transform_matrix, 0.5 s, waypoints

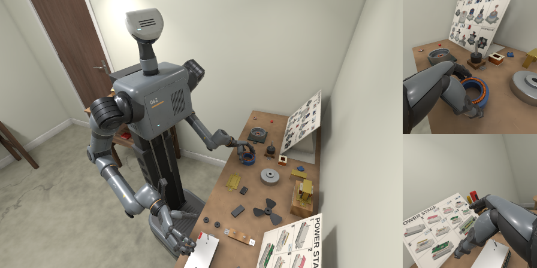R 463 -240 211, 77 50 -39, 61 -76 22, 96, tips 17 -13 122, 29 106 123, 6 107 125, -18 107 121. L 334 331 36, 54 -4 -84, -7 -100 0, 83, tips 17 3 123, 28 -96 125, 6 -97 125, -13 -40 66. Base. Camera 746 -434 897, -56 55 -62, 74 67 -7
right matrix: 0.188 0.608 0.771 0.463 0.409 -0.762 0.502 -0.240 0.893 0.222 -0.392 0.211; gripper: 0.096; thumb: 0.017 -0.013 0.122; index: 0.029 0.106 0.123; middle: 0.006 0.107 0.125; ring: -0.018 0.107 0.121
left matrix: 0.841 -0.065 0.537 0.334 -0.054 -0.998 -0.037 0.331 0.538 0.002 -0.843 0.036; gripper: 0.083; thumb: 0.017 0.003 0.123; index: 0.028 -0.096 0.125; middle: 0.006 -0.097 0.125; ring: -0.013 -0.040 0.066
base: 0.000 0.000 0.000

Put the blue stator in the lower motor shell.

right matrix: 0.188 0.608 0.771 0.463 0.409 -0.762 0.502 -0.240 0.893 0.221 -0.392 0.211; index: 0.029 0.106 0.124
left matrix: 0.841 -0.064 0.537 0.333 -0.054 -0.998 -0.036 0.332 0.538 0.001 -0.843 0.050; gripper: 0.065; thumb: 0.018 -0.026 0.124; index: 0.027 -0.081 0.126; middle: 0.006 -0.086 0.125; ring: -0.013 -0.040 0.061
